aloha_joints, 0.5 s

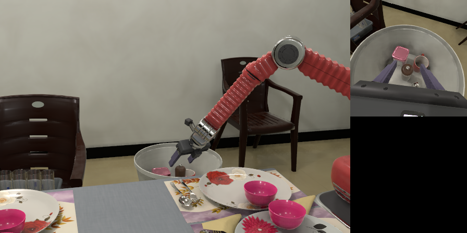R joints 32 58 86 -85 28 -58, 595 -505 686, 16 -65 -74, -97 -22 -1, 82. Camera 1069 1030 1378, -27 -92 -29, -96 27 3
[0.551, 1.017, 1.509, -1.486, 0.496, -1.019, 0.64]

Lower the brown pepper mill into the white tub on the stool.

[0.509, 0.799, 1.650, -1.318, 0.536, -1.170, 0.64]
